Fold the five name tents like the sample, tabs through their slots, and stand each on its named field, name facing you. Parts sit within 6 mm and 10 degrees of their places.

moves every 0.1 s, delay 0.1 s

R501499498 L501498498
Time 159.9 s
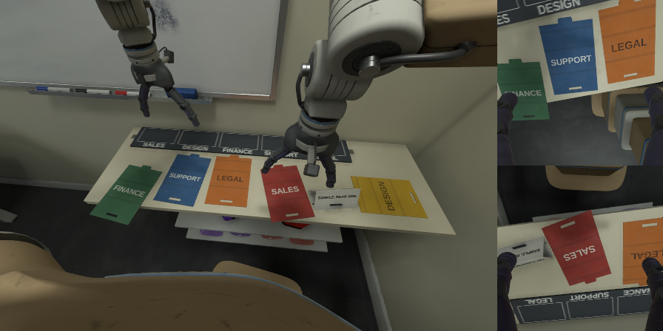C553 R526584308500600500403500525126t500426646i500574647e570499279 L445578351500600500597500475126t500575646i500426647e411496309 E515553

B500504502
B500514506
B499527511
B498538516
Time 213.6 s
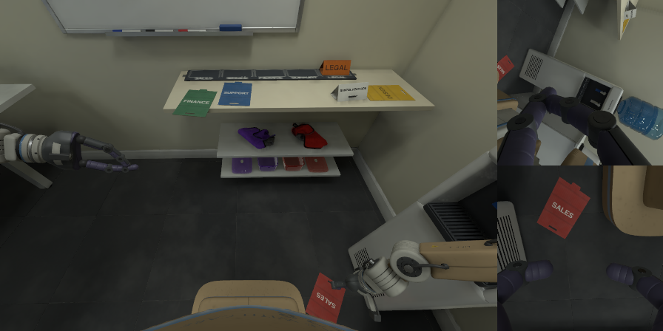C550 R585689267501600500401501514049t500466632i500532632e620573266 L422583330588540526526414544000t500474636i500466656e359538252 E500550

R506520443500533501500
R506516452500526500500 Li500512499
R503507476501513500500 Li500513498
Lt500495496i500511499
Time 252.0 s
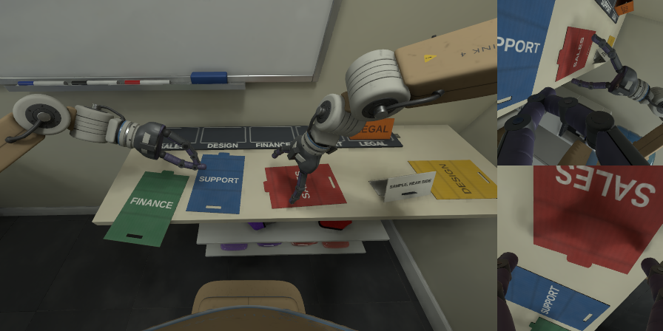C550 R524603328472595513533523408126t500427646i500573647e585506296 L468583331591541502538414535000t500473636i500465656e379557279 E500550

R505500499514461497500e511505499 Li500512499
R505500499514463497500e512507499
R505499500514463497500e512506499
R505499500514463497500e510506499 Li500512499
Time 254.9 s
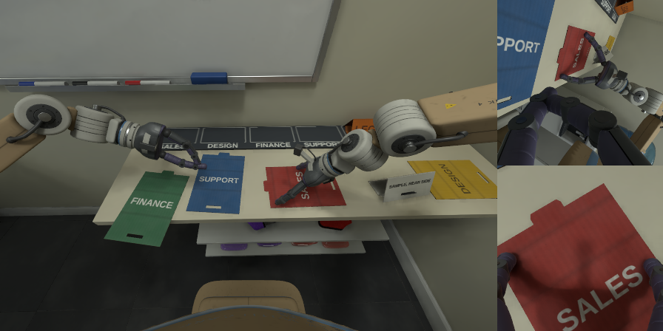C550 R530613329459587528556500583126t500425645i500575645e601520295 L468584331591541502538414535000t500474636i500467656e379557279 E500550

R496503494498519498500t500502502i500496502 Li500511499
R496503494498519498500t500503502e473495509
R496503494497519498500t500503501i500497501
R497503495497519498500t500506502i500493503 Lt500496496
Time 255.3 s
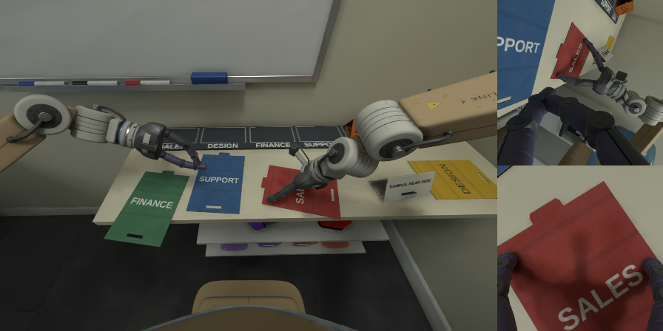C550 R528613328470589535576500565126t500426646i500575646e593517298 L468584331591541502538414535000t500473636i500466656e379557279 E500550

R497503495497519498500t500507502i500490503 Lt500496497
R496503495497519498500
R496503495497519498500
R496503495497519498500 Lt500496496
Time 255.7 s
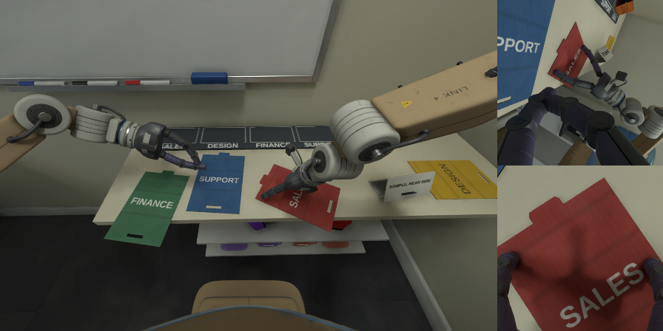C550 R526613326482591537590500543126t500427646i500575646e582515300 L468584331591541502538414535000t500473637i500466656e380557279 E500550

R496504495497520499500i500493503
R497504496497519499500t500504501i500495502
R496504495497519499500t500502501i500497502 Lt500496495i500512500
R496504495497520499500i500497501
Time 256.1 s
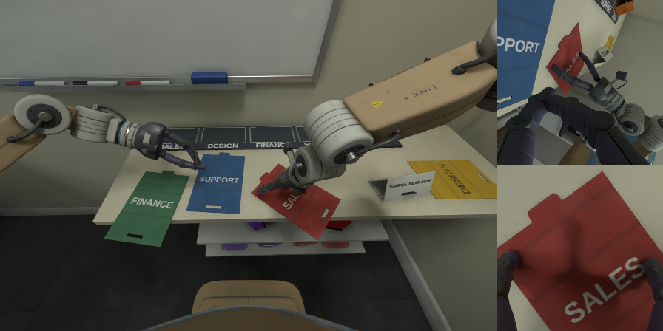C550 R524613325492593537598501518126t500428647i500574646e572514301 L468584331591541502538414535000t500473636i500466656e380557280 E500550

R496504495497520499500t500501500i500498501
R496504496497520499500t500502501i500496502 Li500511499
R496504496497519500500t500504501i500494502 Lt500494496
R496504496497519500500t500505501i500493503
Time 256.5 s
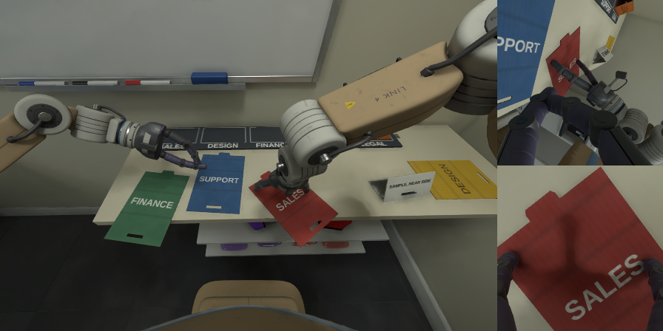C550 R522613324503594534600500491126t500427646i500575646e563515301 L468584331591541502538414535000t500474636i500467656e380557280 E500550

R497504495497520500500t500507501i500490503 Lt500493495
R497504495497520500500t500507502
R496503496497520501500 Lt500493494
R496504496497520501500t500505502i500492503e484505498 Lt500495496
